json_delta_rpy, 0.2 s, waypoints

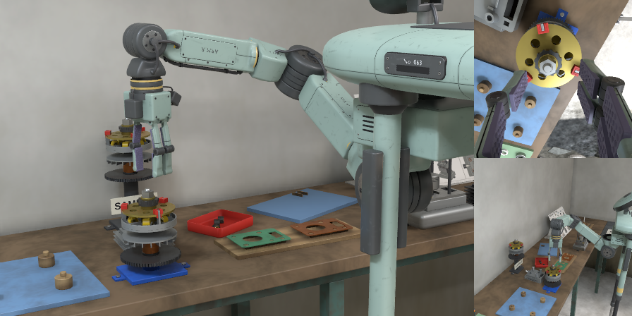R 574 328 1030, 0 1 -100, -96 -29 0, 57. Base. Camera -822 1003 1377, 83 -52 -21, -54 -84 -3

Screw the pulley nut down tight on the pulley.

{"arm": {"position": {"x": -28.3, "y": -26.0, "z": 19.0}, "rotation": {"roll": 0.0, "pitch": 0.0, "yaw": 15.5}, "grip": 0.58}}
